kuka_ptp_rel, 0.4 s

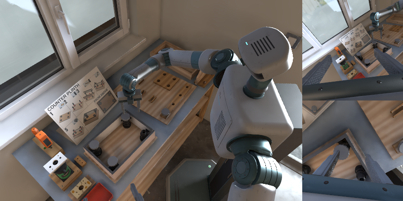R joints 47 45 -55 114 -117 102 134, 529 -262 160, 1 0 -100, -98 -22 -1, 78. L joints 26 58 17 122 -69 81 -31, 505 322 546, 44 -80 -41, -90 -38 -21, 128. Torso joints 836. Base. Camera 383 482 1205, 2 -62 -78, -100 -4 0

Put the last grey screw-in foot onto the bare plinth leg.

R: PTP_REL {A1 -0.87, A2 6.73, A3 -3.30, A4 8.13, A5 1.34, A6 -3.41, A7 -25.03}
L: PTP_REL {A1 0.01, A2 -0.02, A3 -0.06, A4 -0.02, A5 -0.04, A6 -0.01, A7 -0.03}
